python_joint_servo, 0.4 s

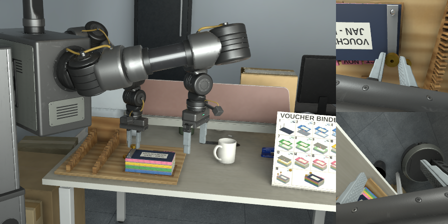R joints 113 49 -120 125 -71 5 56, 432 -330 994, 0 0 -100, -96 -29 0, 110. L joints 98 4 -136 86 -45 10 -161, 540 107 848, 0 0 -100, -42 91 0, 27. Torso joints 776. Base. Camera -626 -1259 1489, 68 68 -27, 71 -70 3
right.servo_j([1.971, 0.853, -2.101, 2.178, -1.241, 0.090, 0.976])
right.gripper.move(0.110)
left.servo_j([1.703, 0.061, -2.374, 1.505, -0.783, 0.180, -2.819])
left.gripper.move(0.027)
torso.move(0.776)
base.move(0.000, 0.000, 0.000)

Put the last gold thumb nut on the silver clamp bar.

left.servo_j([1.693, 0.068, -2.352, 1.500, -0.806, 0.172, -2.727])
left.gripper.move(0.042)
